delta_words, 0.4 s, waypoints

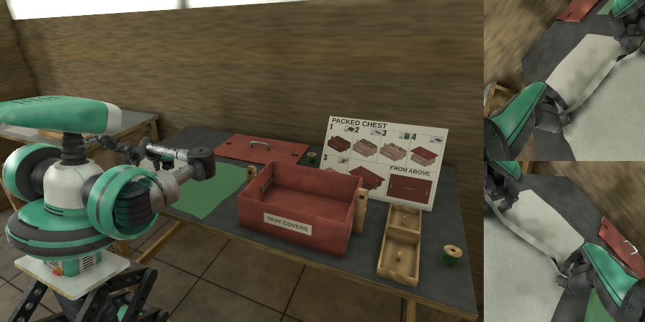R -406 684 1197, -1 100 -1, 31 1 95, 1, tips 15 34 124, 16 57 125, 7 43 72, -10 40 64, -21 39 58. L -578 684 1292, -1 100 -1, -62 -2 -78, 0, tips 15 -35 124, 16 -58 125, 7 -43 72, -9 -40 64, -21 -40 58. Base. Camera 1499, -3 47 88, 100 6 0

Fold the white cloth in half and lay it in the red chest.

R tipaway 0 close 1t500506498i501496499m500500496r500500496l500502497 L up 2 close 1t500495499i500505499m500500496r500500496l500500497 B500500500
